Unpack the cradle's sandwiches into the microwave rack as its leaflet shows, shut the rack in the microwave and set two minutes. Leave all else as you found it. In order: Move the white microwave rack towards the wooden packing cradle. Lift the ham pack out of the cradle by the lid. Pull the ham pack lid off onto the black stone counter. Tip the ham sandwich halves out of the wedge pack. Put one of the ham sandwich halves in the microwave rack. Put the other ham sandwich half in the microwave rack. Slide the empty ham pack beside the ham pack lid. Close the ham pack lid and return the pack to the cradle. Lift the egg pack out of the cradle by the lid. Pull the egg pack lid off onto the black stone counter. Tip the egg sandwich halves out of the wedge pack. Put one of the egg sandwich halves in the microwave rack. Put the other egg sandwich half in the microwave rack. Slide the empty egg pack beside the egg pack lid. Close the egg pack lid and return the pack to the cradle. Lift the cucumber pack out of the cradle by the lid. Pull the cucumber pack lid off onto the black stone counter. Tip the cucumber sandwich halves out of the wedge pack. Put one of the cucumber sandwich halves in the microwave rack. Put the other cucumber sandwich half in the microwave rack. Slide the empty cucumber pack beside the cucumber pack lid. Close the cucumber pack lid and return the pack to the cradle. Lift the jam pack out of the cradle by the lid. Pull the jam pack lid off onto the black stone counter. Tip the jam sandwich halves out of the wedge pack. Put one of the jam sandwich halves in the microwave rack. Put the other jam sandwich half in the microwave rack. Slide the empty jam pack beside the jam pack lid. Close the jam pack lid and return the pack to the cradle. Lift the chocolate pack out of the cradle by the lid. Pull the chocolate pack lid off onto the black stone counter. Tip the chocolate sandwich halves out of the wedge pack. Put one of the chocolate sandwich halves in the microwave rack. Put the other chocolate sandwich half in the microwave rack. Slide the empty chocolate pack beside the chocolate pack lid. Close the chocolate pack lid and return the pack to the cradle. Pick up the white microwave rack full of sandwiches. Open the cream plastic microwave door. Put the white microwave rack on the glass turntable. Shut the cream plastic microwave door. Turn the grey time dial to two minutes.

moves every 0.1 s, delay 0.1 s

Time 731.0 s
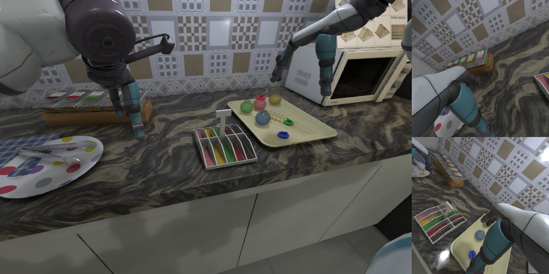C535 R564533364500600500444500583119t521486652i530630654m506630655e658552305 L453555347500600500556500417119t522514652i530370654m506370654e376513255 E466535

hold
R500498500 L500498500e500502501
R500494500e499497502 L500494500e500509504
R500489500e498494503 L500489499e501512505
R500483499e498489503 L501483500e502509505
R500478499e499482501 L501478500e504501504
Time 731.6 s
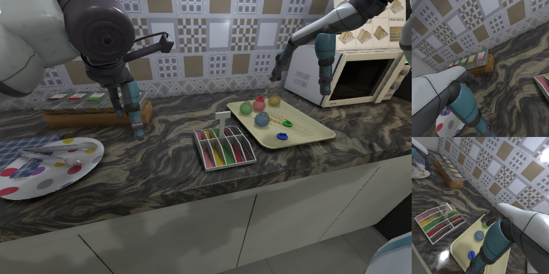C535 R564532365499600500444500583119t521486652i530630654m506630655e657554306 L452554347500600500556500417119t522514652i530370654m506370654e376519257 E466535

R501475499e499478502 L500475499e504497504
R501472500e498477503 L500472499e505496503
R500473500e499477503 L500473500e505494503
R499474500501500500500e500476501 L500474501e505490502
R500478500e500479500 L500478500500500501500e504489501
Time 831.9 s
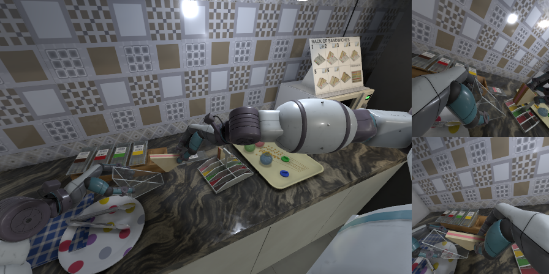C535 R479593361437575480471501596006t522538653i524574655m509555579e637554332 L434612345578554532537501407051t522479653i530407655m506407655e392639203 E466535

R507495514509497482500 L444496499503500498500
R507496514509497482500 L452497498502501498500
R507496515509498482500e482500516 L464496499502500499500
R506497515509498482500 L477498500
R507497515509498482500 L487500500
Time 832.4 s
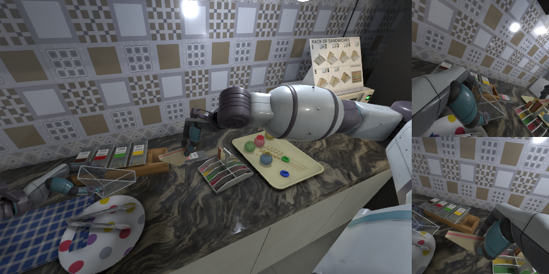C535 R485592369464593491466496594006t522538653i524574655m509555579e630555339 L411610345580550533537503407051t522479653i530407655m506407655e385634199 E466535

R507500514509498482500 L494500500
R507502514509498483500
R507503515509498483500
R508505515509499482500
R508507515509499482500
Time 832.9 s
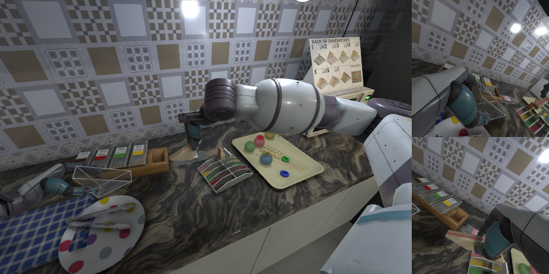C535 R490593377493600505461493592006t522538653i524574655m509555579e620556346 L408610345580550534537504407051t522479653i530407655m506407655e384633199 E466535

R508508515509498482500
R508509515509498482500e482500511
R509510515510498482500
R509511514510498482500
R509512514509498482500
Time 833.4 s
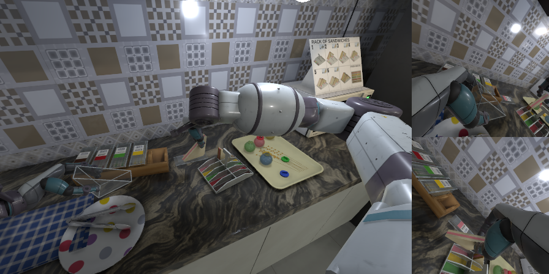C535 R496597386524595520456492589006t522538653i524574655m509555579e611557352 L408610345580550534537504407051t522479653i530407655m506407655e384633199 E466535

R509512515509498483500
R509512516509498483500
R508511513508498485500
R506508509506498488500
R504505506505499492500
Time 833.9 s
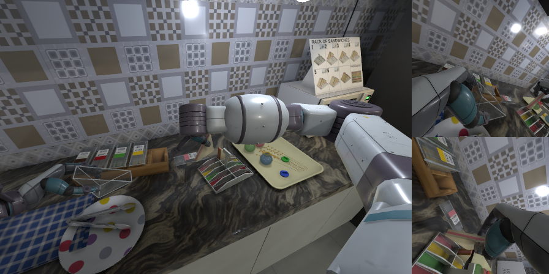C535 R501602393548581534451493587006t522538653i524574655m509555579e604559355 L408610345580550534537503407051t522479653i530407655m506407655e384633199 E466535

R502502503
R501502501501500498500
hold
hold
hold
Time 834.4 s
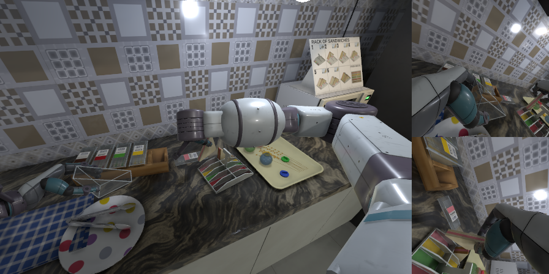C535 R502603395553577537450493586006t522538653i524574655m509555579e602560356 L408610345580550534537504407051t522479653i530407655m506407655e384633199 E466535

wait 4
R503508503503502500500e500500500
R506518506505505500500
R506529506506506498500
R504533504506505497500
R501531502505503496500
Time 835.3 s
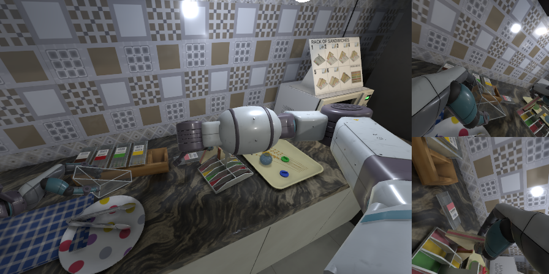C535 R504611397556574538455488589006t522538653i524574655m509555579e601563356 L408610345580550534537504407051t522479653i530407655m506407655e384633199 E466535

R499524500503501497500
R500517499e496505501
R501513499500499500500e501501500
R502508501499499503500
R503506501497500505500
